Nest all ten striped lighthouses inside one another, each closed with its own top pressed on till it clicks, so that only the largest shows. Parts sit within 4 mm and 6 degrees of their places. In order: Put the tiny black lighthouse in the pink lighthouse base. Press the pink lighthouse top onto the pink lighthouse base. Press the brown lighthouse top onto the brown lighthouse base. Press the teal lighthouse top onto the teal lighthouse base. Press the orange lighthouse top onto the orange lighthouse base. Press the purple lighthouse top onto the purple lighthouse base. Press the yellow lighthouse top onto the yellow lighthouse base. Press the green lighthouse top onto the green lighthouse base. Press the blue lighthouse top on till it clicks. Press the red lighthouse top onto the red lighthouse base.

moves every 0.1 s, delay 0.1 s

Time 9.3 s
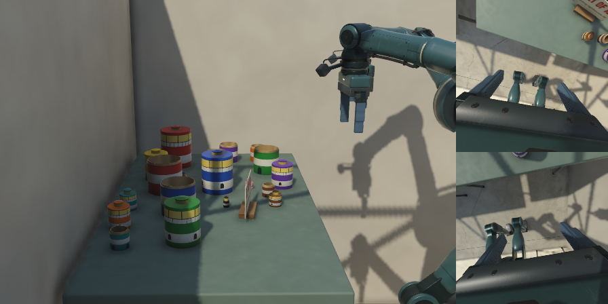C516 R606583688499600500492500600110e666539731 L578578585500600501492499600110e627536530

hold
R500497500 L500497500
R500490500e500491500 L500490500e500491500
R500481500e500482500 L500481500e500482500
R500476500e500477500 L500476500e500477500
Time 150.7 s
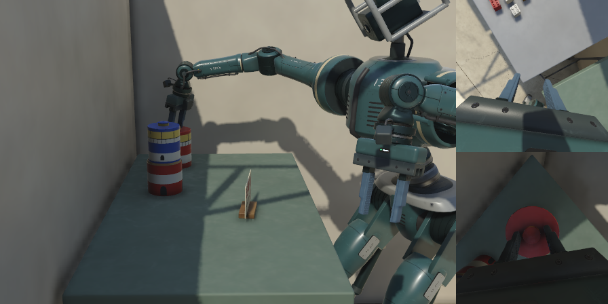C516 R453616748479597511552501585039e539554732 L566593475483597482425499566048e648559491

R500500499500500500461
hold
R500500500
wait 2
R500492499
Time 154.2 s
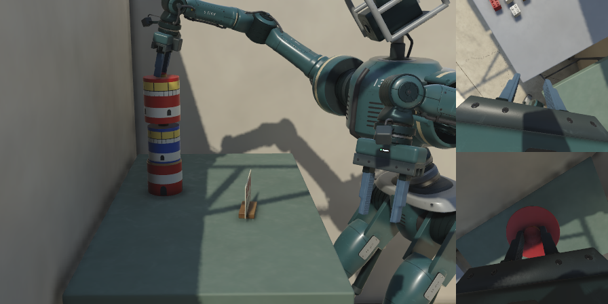C516 R451559676477597506528501596033e529525705 L566593475483597482425499566048e648559491

R500512500
R500511500
R500510500
R500506500
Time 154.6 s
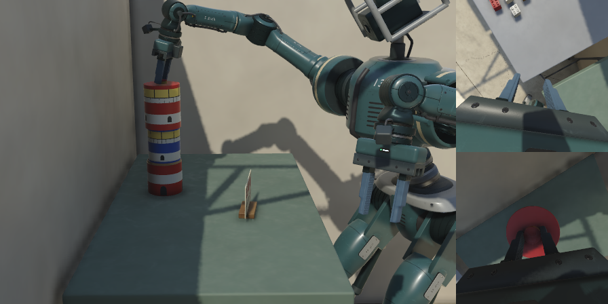C516 R451564676477597506528501596033e529527706 L566593475483597482425499566048e648559491

hold
hold
hold
hold
R500513500
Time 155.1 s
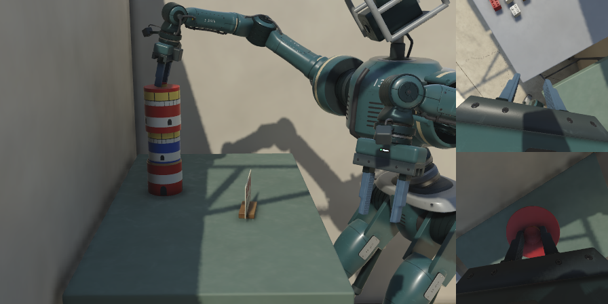C516 R451565676477597506528501596033e529527706 L566593475483597482425499566048e648559491

R500527500
R499535501
R500534500
R501534500
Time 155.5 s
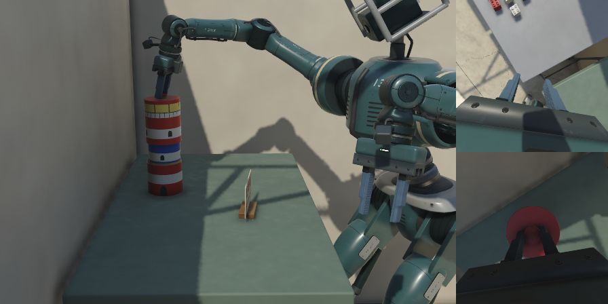C516 R451578676477597506528501596033e528531710 L566593475483597482425499566048e648559491

R501532500500499500500e497513508
R500525500
R500518500
R501514500
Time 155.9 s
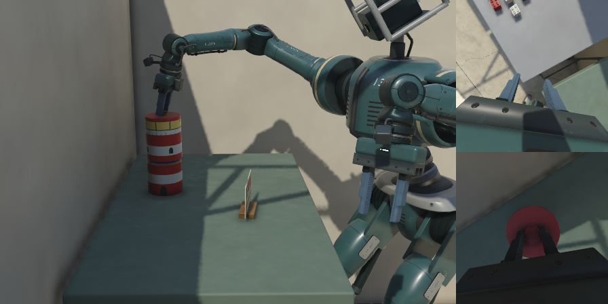C516 R451589676477597506527501596033e527535712 L566593475483597482425499566048e648559491

R501515500
R499522501
R498527502
R498526503
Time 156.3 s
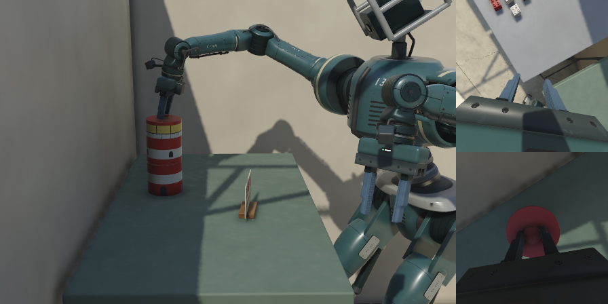C516 R451591675475597506527501596033e527535712 L567593475483597482425499566048e648559491

R501522502
R500513502
R500503502
R500497501
